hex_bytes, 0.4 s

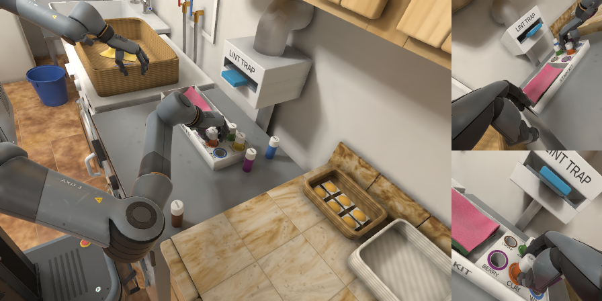R 33 594 685, 17 98 13, 83 -21 52, 25, tips 17 26 124, 25 68 125, 6 67 125, -14 63 121. L -273 519 918, 13 99 3, -96 13 -23, 45, tips 16 -16 124, 26 -77 125, 6 -77 124, -15 -77 121. Base. Camera 668, 9 69 72, 99 -13 0

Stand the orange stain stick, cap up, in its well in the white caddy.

7FF800808800800800B067EE77481880686080F80084C80F80182280080080080080080080088B800800800800800800800800800800800800800800800
